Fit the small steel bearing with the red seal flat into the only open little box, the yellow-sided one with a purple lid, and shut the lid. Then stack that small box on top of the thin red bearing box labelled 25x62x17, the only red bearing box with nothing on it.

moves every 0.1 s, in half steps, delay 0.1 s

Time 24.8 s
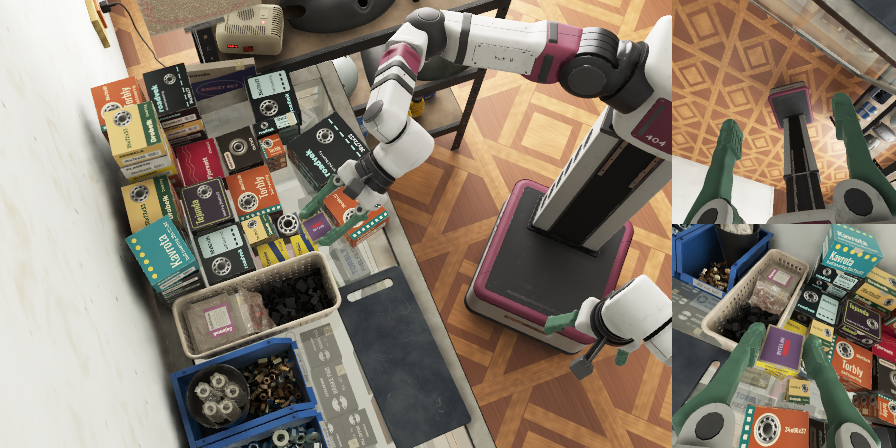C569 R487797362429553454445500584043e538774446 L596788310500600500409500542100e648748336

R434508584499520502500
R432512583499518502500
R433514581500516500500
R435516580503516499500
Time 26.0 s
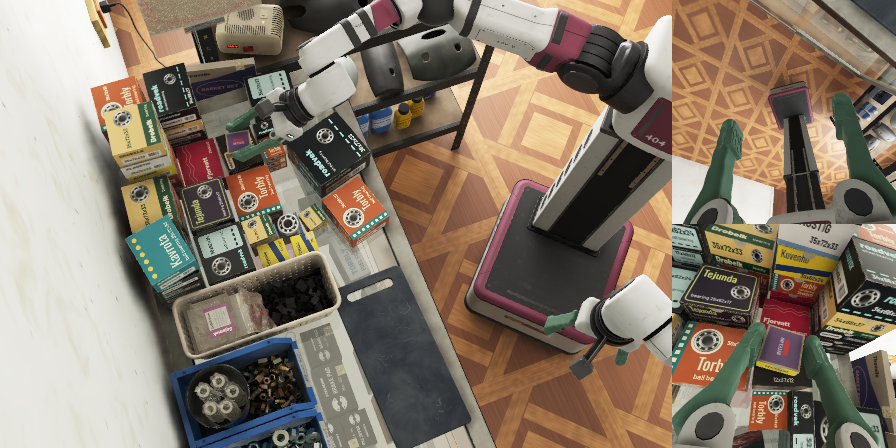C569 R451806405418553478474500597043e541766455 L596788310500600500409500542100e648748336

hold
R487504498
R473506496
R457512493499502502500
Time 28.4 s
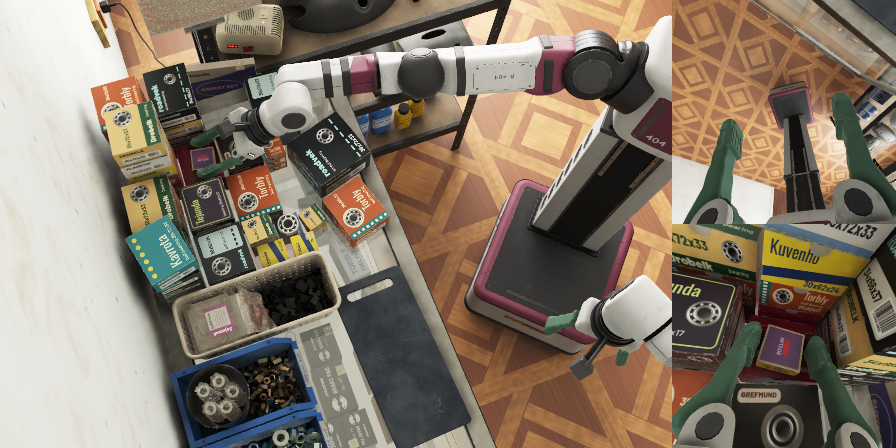C569 R433816402418553480476500597051e536783429 L596788310500600500409500542100e648748336

R513466506
R523458508
R538460514
R553468519
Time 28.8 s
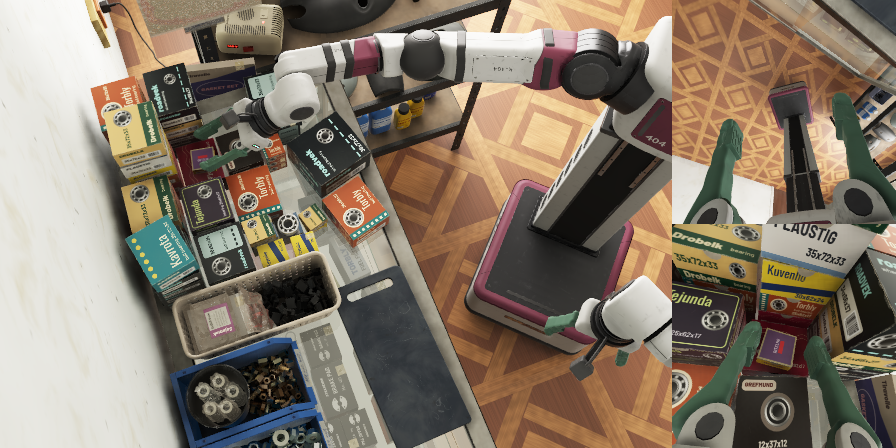C569 R437808403417553480476500597051e536781437 L596788310500600500409500542100e648748336

R559474519
R556478518
R541486511
R527492504
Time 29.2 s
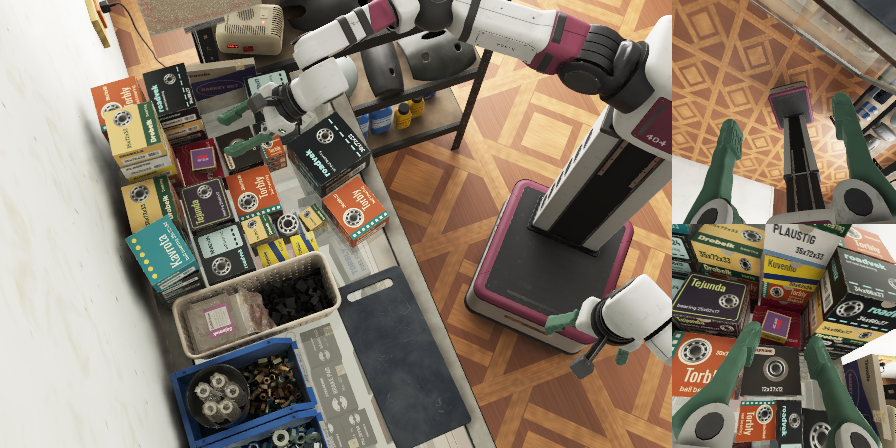C569 R449803408417552480476499597051e540769454 L596788310500600500409500542100e648748336

hold
R503500499
hold
hold
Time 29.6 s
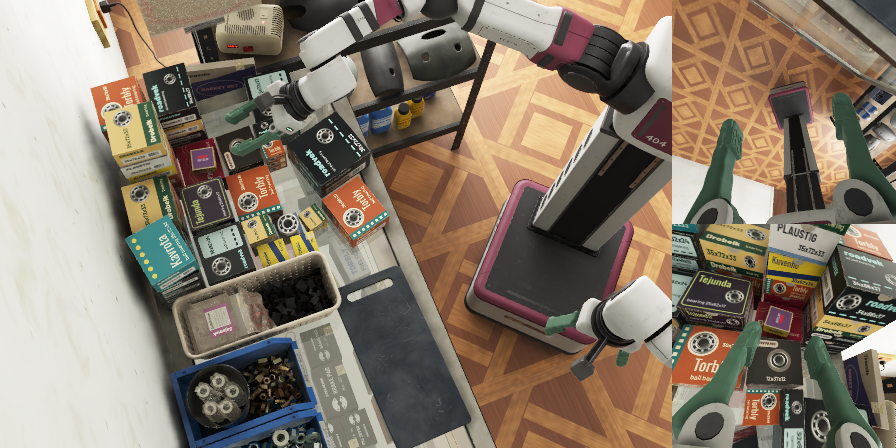C569 R451802408418553480476500597051e542762456 L596788310500600500409500542100e648748336

hold
R502498501
hold
hold
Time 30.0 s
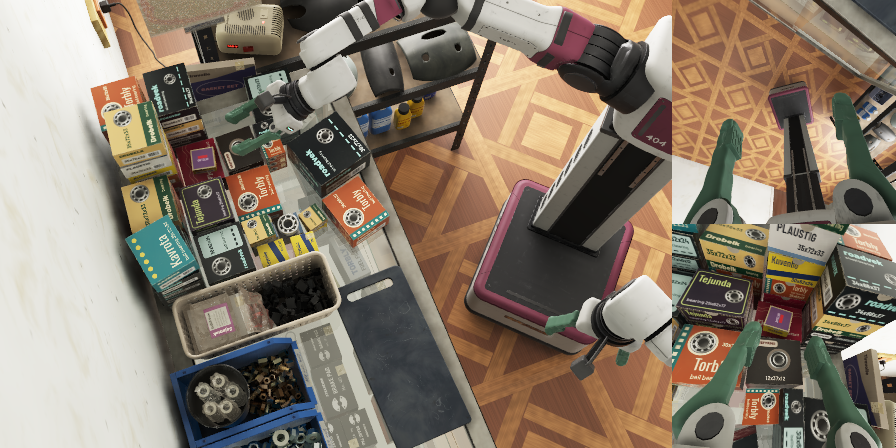C569 R451802408418553480476500597051e542761456 L596788310500600500409500542100e648748336

hold
R500500500
hold
hold
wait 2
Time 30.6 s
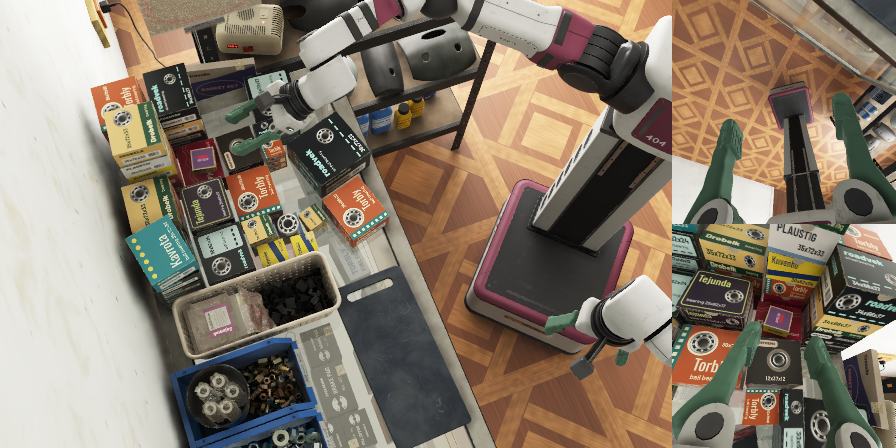C569 R451802408418553480476500597051e542762455 L596788310500600500409500542100e648748336

hold
hold
hold
hold
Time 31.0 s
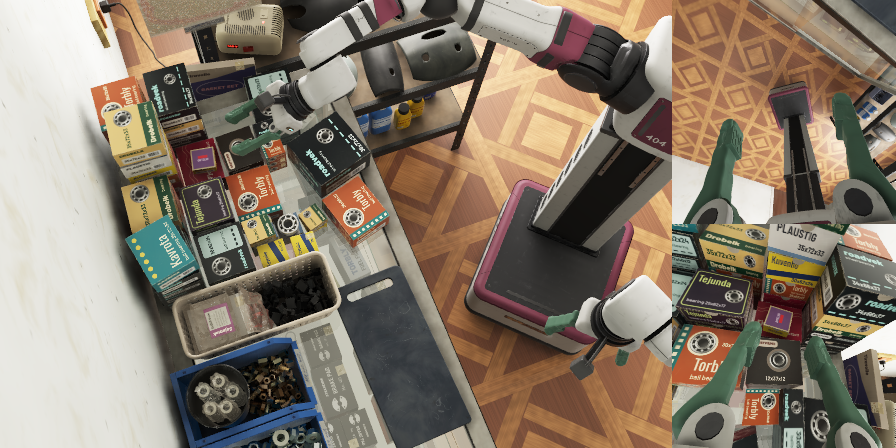C569 R451802408418553480476500597051e542762456 L596788310500600500409500542100e648748336

done
